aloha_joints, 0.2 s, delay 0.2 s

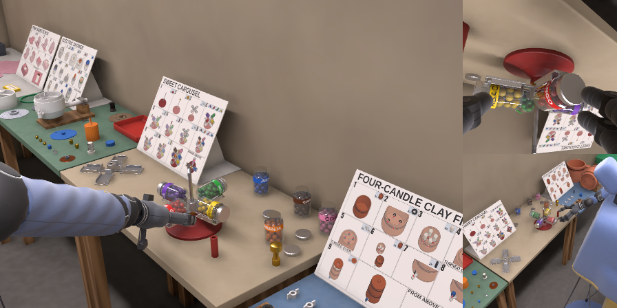R joints 69 90 -110 131 3 -11 -24, 591 -358 116, 68 50 -53, -59 80 0, 99, tips 0 -66 177, 15 56 178, -15 56 178. Torso joints 751. Base. Camera -6 -1582 899, 50 76 -41, 82 -57 -5
[1.202, 1.578, -1.925, 2.291, 0.047, -0.187, -0.419, 0.65, 0.000, -0.066, 0.177, 0.015, 0.056, 0.178, -0.015, 0.056, 0.178, 0.751, 0.000, 0.000, 0.000]

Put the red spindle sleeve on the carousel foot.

[1.359, 1.526, -1.742, 2.258, -0.568, -0.222, -0.129, 0.45, 0.000, -0.051, 0.177, 0.015, 0.037, 0.178, -0.015, 0.037, 0.178, 0.751, 0.000, 0.000, 0.000]
